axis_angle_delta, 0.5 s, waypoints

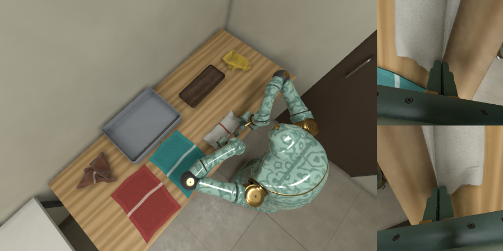R 442 -90 48, 34 1 -94, 94 2 34, 2. L 442 124 45, 34 2 -94, -94 -1 -34, 2. Base. Camera 379 428 1180, 25 -22 -94, -72 -70 -2

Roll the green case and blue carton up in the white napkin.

right position: 0.2 0.0 -1.4; rotation: -0.06 1.00 0.00 4.4; gripper: 0.2
left position: 0.2 0.0 -1.3; rotation: 0.01 1.00 -0.01 4.3; gripper: 0.2
